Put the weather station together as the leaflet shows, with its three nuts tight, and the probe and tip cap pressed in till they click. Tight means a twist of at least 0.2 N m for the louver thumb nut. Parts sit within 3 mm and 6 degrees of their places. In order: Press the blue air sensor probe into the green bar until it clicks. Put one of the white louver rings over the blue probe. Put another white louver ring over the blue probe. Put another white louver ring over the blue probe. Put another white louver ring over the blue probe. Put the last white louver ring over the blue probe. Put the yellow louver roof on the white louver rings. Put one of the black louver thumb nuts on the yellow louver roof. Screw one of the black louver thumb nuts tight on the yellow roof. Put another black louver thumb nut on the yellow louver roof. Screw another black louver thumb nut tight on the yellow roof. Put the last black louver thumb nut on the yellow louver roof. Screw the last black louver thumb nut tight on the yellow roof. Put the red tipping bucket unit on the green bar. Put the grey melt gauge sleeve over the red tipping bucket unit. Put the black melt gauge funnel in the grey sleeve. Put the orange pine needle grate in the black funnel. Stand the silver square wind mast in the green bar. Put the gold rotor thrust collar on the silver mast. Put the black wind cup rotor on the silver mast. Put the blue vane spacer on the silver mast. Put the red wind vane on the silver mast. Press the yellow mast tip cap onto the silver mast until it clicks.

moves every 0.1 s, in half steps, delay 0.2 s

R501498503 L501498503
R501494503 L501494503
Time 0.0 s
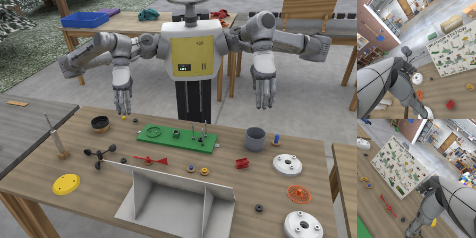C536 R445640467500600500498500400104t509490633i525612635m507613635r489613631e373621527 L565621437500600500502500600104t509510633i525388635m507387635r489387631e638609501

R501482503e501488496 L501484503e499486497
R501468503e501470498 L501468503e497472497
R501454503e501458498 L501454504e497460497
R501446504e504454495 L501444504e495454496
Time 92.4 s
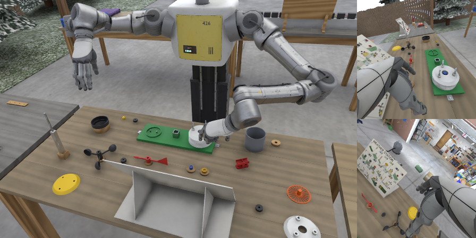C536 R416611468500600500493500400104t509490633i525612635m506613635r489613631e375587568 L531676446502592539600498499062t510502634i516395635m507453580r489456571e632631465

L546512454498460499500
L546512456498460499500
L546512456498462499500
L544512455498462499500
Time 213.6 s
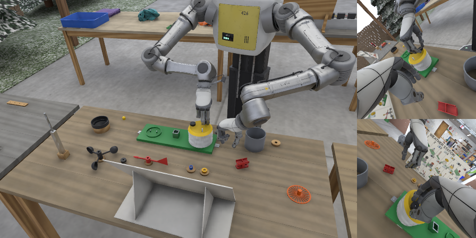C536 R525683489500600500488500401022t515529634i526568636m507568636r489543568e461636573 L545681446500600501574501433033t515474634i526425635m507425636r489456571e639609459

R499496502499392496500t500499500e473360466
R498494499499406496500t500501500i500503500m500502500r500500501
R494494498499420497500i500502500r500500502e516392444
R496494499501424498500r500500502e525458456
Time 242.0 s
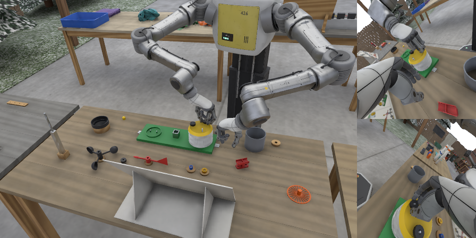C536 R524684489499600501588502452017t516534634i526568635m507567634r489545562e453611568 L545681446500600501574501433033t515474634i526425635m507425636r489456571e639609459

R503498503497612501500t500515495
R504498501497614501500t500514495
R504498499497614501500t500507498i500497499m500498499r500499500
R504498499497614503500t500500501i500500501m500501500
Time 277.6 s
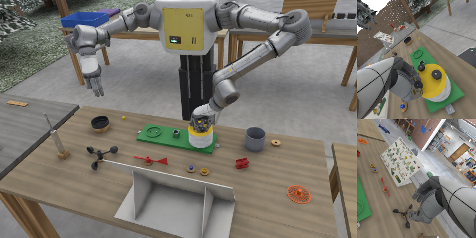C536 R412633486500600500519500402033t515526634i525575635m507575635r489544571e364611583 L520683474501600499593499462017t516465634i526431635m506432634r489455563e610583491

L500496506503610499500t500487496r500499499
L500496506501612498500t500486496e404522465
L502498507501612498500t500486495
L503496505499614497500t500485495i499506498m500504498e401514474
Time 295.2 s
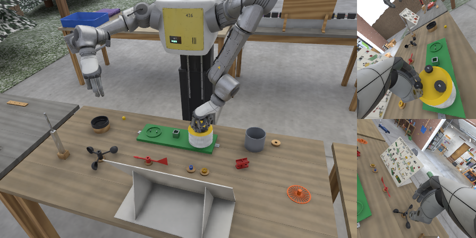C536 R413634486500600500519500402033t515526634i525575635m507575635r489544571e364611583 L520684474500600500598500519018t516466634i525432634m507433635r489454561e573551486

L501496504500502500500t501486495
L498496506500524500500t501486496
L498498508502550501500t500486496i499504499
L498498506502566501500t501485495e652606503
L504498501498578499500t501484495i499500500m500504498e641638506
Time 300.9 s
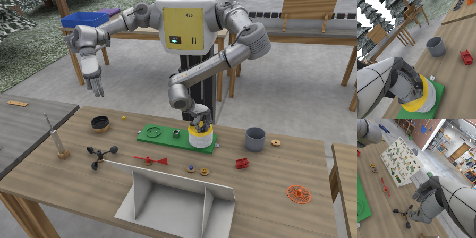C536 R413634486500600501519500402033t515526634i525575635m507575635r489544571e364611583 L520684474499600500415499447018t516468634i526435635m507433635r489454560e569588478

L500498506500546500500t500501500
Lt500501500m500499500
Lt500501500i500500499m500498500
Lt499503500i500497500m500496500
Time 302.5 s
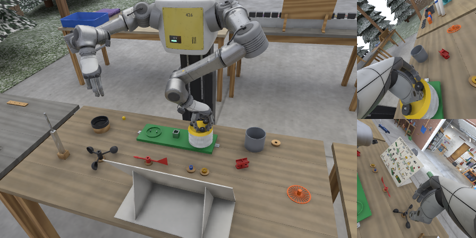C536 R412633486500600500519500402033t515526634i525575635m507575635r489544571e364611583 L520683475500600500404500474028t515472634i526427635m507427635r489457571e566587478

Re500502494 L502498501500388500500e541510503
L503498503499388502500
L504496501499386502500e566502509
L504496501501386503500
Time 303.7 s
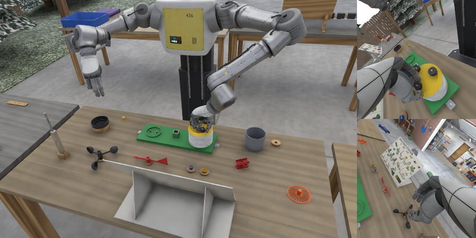C536 R413633486500600500519500402033t515526634i525575635m507575635r489544571e364611583 L520684474502600500589499455023t515468634i526430635m507430635r489457571e602580487

L497498510499454504500t500493498i499502499m500503498r500500498e370386485
L500496506499458502500t501486496i499505499m500505498r500500497e354400489
L503494499498456499500t501484496i499506499m500506498r500500497e385436497
L503496499496468499500t501485496m499507498r500500497e444474499
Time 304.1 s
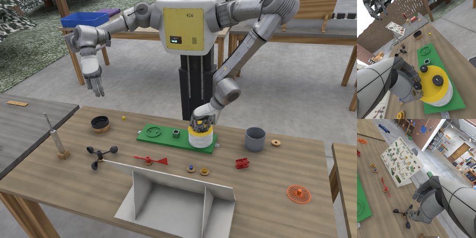C536 R413633486500600501519501402033t515526634i525575635m507575635r489544571e364611583 L520684475499600501600501496020t516468634i525432634m507432635r489457570e589560486

L501496503498512499500t501485496i499505499m499508497r500500497
L499498504500554500500t501486496m499509497r500500497
L503498499499578497500t501484495m500507497r500499497e643618506
L506496496498592499500t501484495i500501499m500505498r500499497e606634505
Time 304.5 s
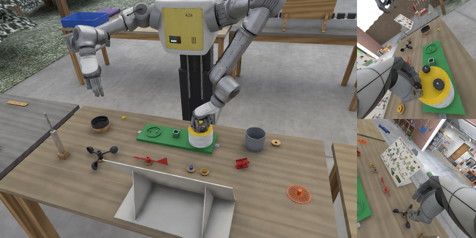C536 R412634486500600500519500402033t515526634i525575635m507575635r489544571e364610583 L519684475500600501600500502017t516467634i525435634m506433635r489457566e580554486

L503496499499602502500t501485496r500499497
L499496497501610503500t500487496r500499497
L498496499501612503500t500487496i500505499m500508497e442560473
L497496501502614501500t500487496m500509497r500499499
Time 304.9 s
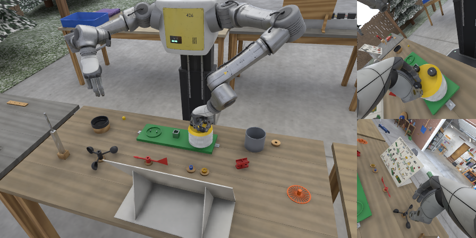C536 R413633486500600500518500402033t515526634i525575635m507575635r489544571e364611583 L521684475501600499579499439017t516466634i525434634m506432635r489455562e600577486

L497496503500614500500t500487496r500498499e406526472
L496496505500614500500t500487496
L496496505501614498500t500486496m500508497e411514484
L496496505499614497500t500486496i499503499m500507497e416506487
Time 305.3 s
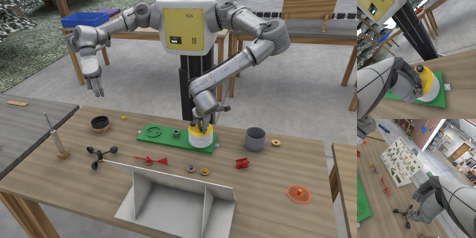C536 R413634486500600501519500402033t515526634i525575635m507575635r489544571e364611583 L521684474499600500509500400017t516466634i526435635m507432635r489453560e587587481

L496496505499614497500t500486496i499502499e421496491
L498496508499614497500t500487496m500506497
L498496508501614498500t500491498i500501500m500504499e448492498
L499498508500614500500t500497500i500501500m500501500e463490498
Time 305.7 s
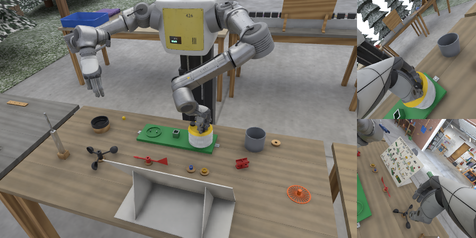C536 R413634486500600501519501402033t515526634i525575635m507575635r489544571e364610583 L520684474499600500434500425017t516467634i525435634m507433635r489453560e572587479

L499496508500604500500t500501500i501500500m499500500e479488500
L501498509500564500500i500499500m500499500
L502500507498526499500
Lt500500499i499499500m500498500
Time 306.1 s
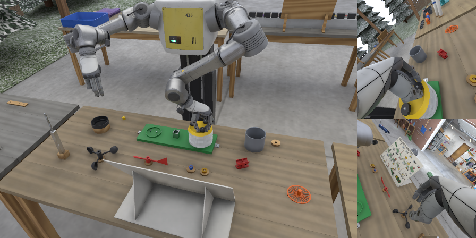C536 R412633486500600500519500402033t515526634i525575635m507575635r489544571e364610583 L520684474499600501400500491020t515469635i526434635m507432635r489453560e565585478

Lt500502500i500497500m500496500
Lt500503500
hold
L503498503500472500500t500501500i500498500m500499500r500502505
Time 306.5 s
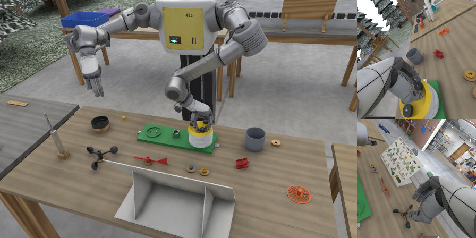C536 R412634486500600501519500402033t515526634i525575635m507575635r489544571e364610583 L520684474500600500400500496025t515471634i526431635m507429635r489453560e565585478

L503498503500426500500i500498500r500503507
Re501502496 L502500501500396500500t500499500i500498500r500503507e513518500
L502500501502388501500r500501506
Re501502496 L502498501502388501500i500499500e535512501
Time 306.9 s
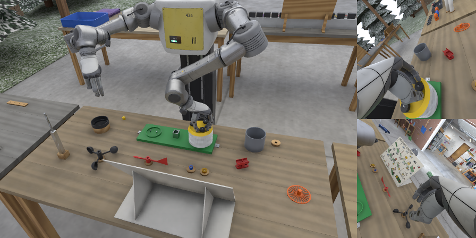C536 R412633486500600500519500402033t515526634i525575635m507575635r489544571e364610583 L520684475500600499407500462028t515472634i526429635m507427635r489456566e566586478

L504498501502388501500t500499500r500500503
L504498501499386502500t501496500i500503500m500504500e561506505
Re504510495 L504498501499386502500t501495500m500505500
L504498501501416503500t501495500i500504500m500505500
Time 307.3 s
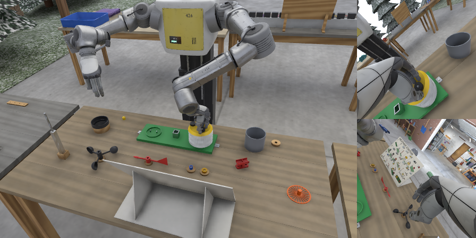C536 R412634486500600500519500402033t515526634i525575635m507575635r489544571e364610583 L520684475501600500464500407028t515471634i526428635m507427635r489456571e573588479

L504498501501460503500t500500499i500504501m500505500
Lm500505500
Li500505500m500500499
L501500503500528500500i500507499e471506493
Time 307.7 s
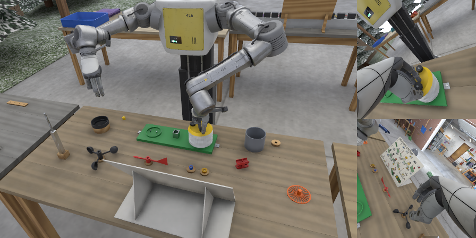C536 R413633486500600500519500402033t515526634i525575635m507575635r489544571e364611583 L520684474500600500511500401021t515470634i526433636m507433636r489456571e585587481

L501500503500572500500t500500501i500507499
L499498502500602500500t501492499i499504499m500505499r500500499e425508486
L497498501500612500500t502477493i497508496m499512496r500500497
L497498501498614499500t504467487i497514494m499516493e433498493
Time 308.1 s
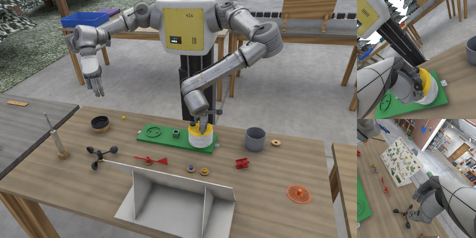C536 R413633486500600500519500402033t515526634i525575635m507575635r489544571e364611583 L520684475500600500479500402020t515471634i526438636m507432635r489456571e581588480

L499498504498614499500t504467486i497516493m499517492r500500497
L501496504499614497500t503467486i497517493m499518492r500500497e454488498
L501496504499614497500t503467486r500500497
L500496506498586499500t503467486r500499497
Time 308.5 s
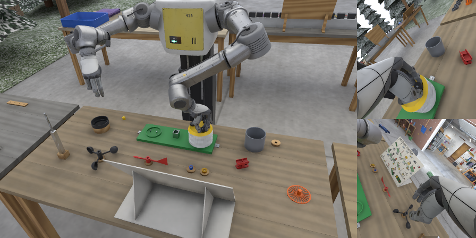C536 R413634486500600501519500402033t515526634i525575635m507575635r489544571e364611583 L520684474499600500414499448015t516467634i527438635m507434635r489456568e569588478

L502496507500542500500t503468486r500499497
L503496505500512500500t503468487i495517493r500499497
Lt503468486r500499497
Lt503469488i495516494m500516493
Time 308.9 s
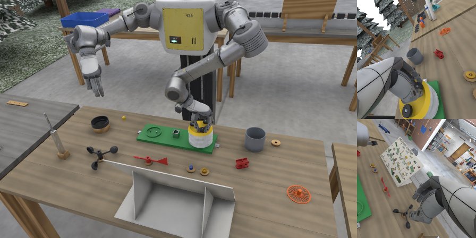C536 R413634486500600501519500402033t515526634i525575635m507575635r489544571e364611583 L520684474500600500400500495014t516467634i527438635m506435635r489455564e566586478

Lt501485495i498508497m500508497r500500499
Lt500501500i501501500m500501500r500501502
Li501500500m499500500
hold
L501498504t500500499i500499499m500499499
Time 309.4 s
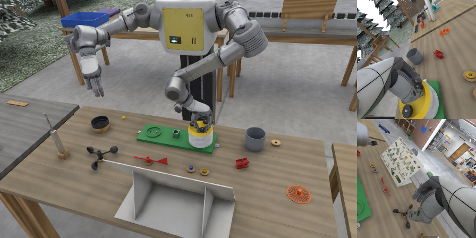C536 R413634486500600500519500402033t515526634i525575635m507575635r489544571e364611583 L520684474500600500400500495017t515468634i527437636m506434636r489455562e565585478

Li500499499m500498499
Lt499504500i500495499m500494500r500500501
Lt499507500i500489499m500493500r500501504
Lt499504501i498489500m501494500r500501506
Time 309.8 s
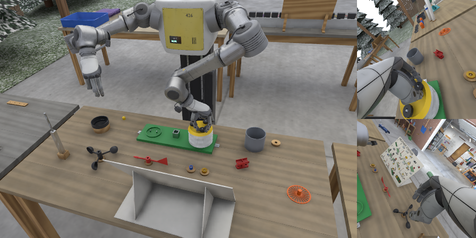C536 R412634486500600500519500402033t515526634i525575635m507575635r489544571e364611583 L520684474500600500400500495020t515470633i528435635m506433635r489456563e565585478

Lt500499501i498496501m501499500r500501505
L502500501500472500500i498502500r500500504
L502500501500428500500i499503500m500501500e500510500
L502500501500398500500
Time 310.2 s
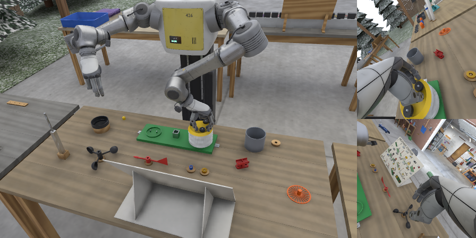C536 R412634486500600500519500402033t515526634i525575635m507575635r489544571e364611583 L520684475500600500400500495034t514475634i526424635m507426635r489457569e565585478

L502498501500388500500t500499500
Re501502498 L504498501500386500500e537512502
L504498501501388503500t500499500
Re501502496 L504496501501388503500t501496500i500503500m500504500e561502507
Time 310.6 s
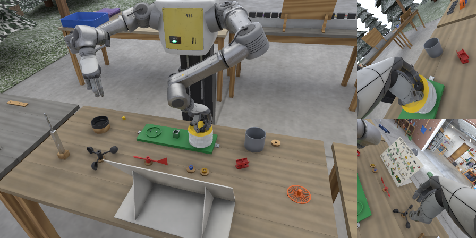C536 R412634486500600500519500402033t515526634i525575635m507575635r489544571e364611583 L520684475500600499423500436029t515472635i525427635m507427635r489457571e569588478

L504498501502388501500t501494500i500504500m500505500
L502498501500416500500t500499499i500504500m500505500
L504498501501458503500t500500499i500504500m500505500
Li500504500m500501500
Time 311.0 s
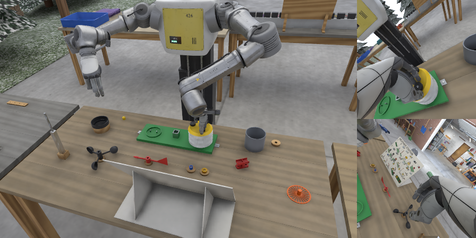C536 R413634486500600500519500402033t515526634i525575635m507575635r489544571e364611583 L520684475501600500493500400024t515470635i525429635m507430635r489457571e581588480

L501498503i500504500
L499498502500530500500i500505500e468500494
L501498503498574499500i500501500m500501500
L499498502498602499500t501486497i499506498m500507497r500500499e422504487
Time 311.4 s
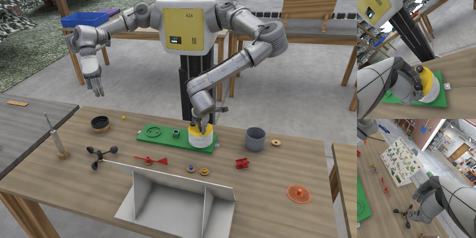C536 R413634486500600500519500402033t515526634i525575635m507575635r489544571e364611583 L520684475500600500512500401021t515471634i525434635m507432636r489457571e586588481

L499500502500612500500t503474491i498511495m499513494r500500497
L499498502500614500500t504466486i497515493m499516492e437498494
L499498504498616499500t503467487r500500497
L500496506499614497500t503468487i498516494m500516493r500500497e454488498
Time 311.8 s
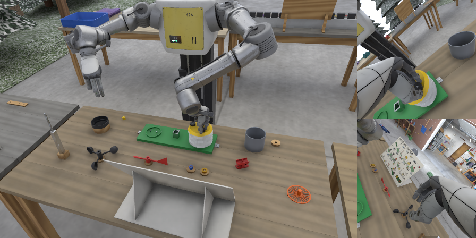C536 R413634486500600501519500402033t515526634i525575635m507575635r489544571e364611583 L520684474499600500451500413017t515468634i525436635m507434635r489457570e574589479

L500496506499614497500t503468487i498516494r500500497
L499496508499586497500t503468487r500499497
L502496507500542500500t503468487r500499497
L502498507500512500500t503468487m498517492r500499497
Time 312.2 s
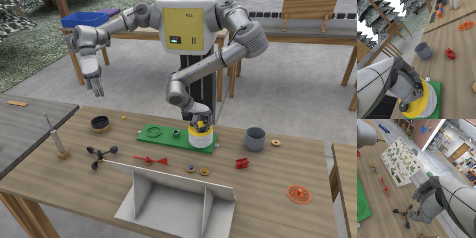C536 R412633486500600500519500402033t515526634i525575635m507575635r489544571e364611583 L520684474500600500403500477016t516467634i526437635m507434635r489456566e566586478

Lt503468487r500499497
Lt503470488i497515494m499516492
Lt501485496i499507498m500508497r500499500
Lt500501500i501500500m501500500r500501502
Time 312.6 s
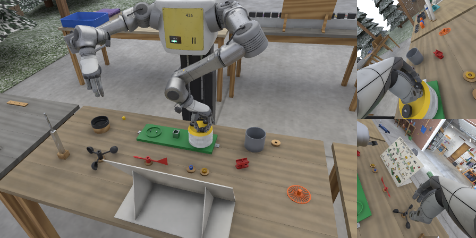C536 R413634486500600501519500402033t515526634i525575635m507575635r489544571e364611583 L520684474500600500400500495016t516467634i525436635m507434635r489455562e565586478

Li500499500m500499500
hold
Lt500499500i499500500m500499500
Lt500500499i500499500m500499500
